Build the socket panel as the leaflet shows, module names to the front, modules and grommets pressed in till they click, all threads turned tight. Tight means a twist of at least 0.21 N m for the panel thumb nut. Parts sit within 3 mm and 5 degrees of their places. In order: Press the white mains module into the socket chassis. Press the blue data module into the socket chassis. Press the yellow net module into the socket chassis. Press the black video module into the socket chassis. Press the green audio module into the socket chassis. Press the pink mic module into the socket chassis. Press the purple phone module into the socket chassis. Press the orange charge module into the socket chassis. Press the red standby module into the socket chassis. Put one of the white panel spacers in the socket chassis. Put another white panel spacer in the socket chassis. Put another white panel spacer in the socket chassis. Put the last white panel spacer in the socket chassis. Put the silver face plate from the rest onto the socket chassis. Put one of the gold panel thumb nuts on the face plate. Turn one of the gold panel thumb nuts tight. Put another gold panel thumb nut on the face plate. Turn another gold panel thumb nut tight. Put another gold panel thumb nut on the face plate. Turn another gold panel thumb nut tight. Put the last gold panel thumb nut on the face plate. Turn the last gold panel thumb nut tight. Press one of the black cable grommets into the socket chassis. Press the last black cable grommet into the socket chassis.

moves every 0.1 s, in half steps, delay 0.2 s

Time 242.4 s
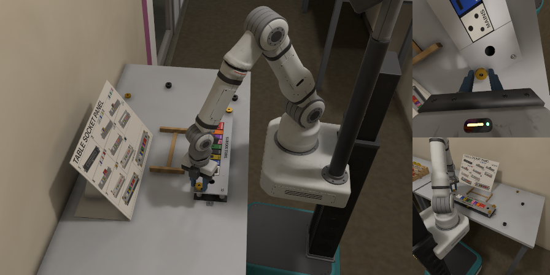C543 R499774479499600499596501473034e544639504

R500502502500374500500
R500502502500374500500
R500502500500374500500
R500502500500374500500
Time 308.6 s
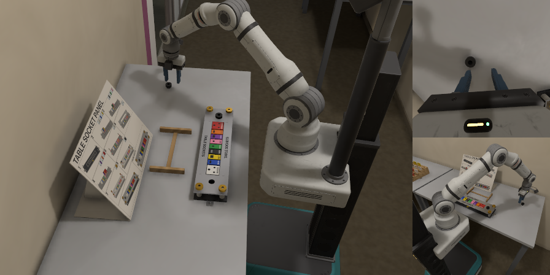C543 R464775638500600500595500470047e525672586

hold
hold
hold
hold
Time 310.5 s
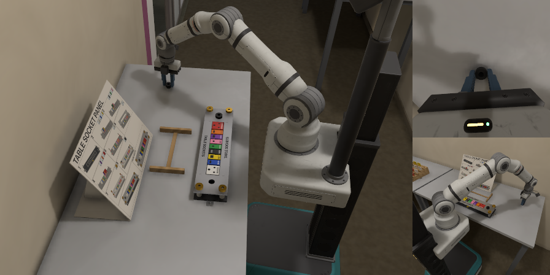C543 R461784641499600501595501470028e522678588

R513462461
R523466426
R533472395500498500500
R539476378
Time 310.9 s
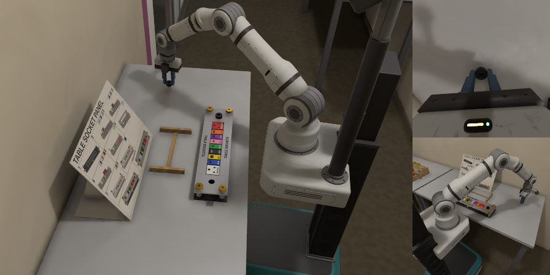C543 R464777633499600501595501470028e525669583

R542482370
R542484370
R542488370
R542488370
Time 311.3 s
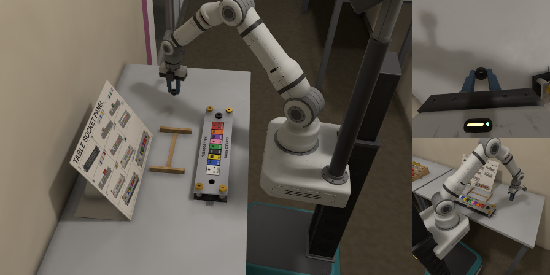C543 R472773608499600501596502471028e531653569

R540490370
R540492370
R542494370498498500500
R542494370
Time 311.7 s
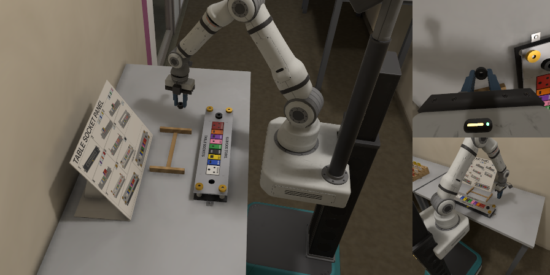C543 R480771581499600501596502471028e537643554

R542494370
R540494370
R540496370
R540498370
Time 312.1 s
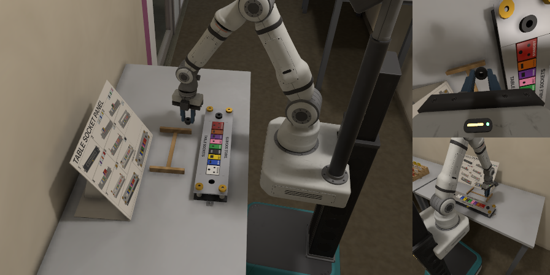C543 R489769554499600501596502472028e543636541

R540498368
R540500368
R540500368498498500500
R538502370
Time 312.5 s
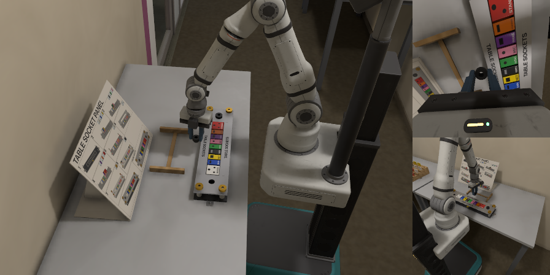C543 R497768527499600501596502472028e549633528

R538504372
R537506376
R533510391
R527512413
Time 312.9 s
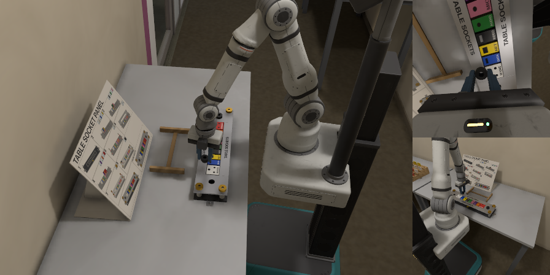C543 R506769501499600500596501472028e553632517

R515514441
R506514465
R502510484
R501506494
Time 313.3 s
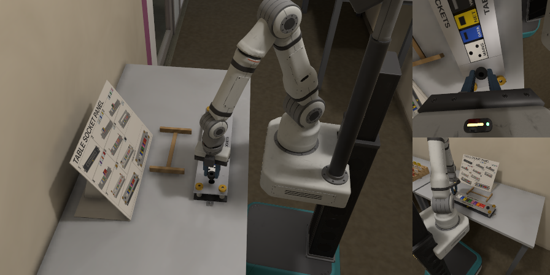C543 R510771488499600500596501472028e553633510

hold
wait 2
R498504500
R500508500
R500512500
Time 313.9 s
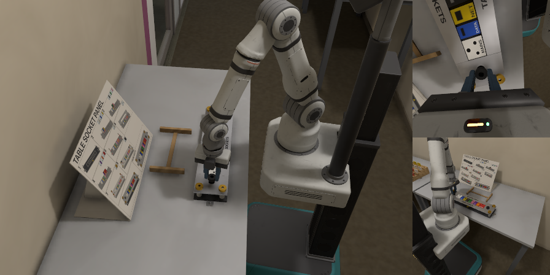C543 R510772487499600499596501472028e552634510

R500514500
R500514500
R500514502
R500512500
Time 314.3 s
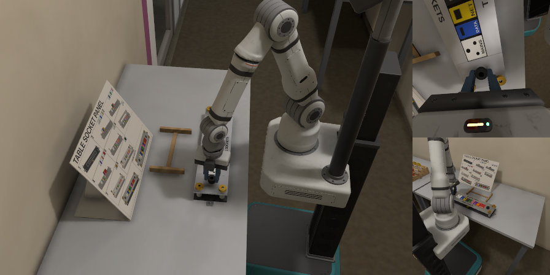C543 R510774487499600499596501472028e550635509

hold
hold
hold
hold
hold
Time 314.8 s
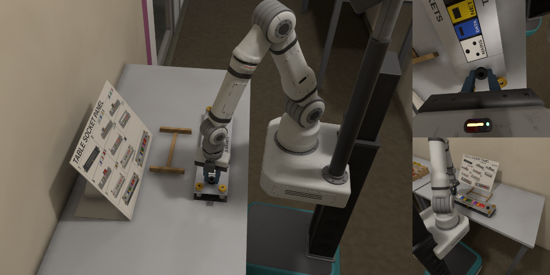C543 R510775487499600499596501472028e549635508

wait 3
R500508500
R500514500
R500518500
R500524500
hold
hold
R500518500
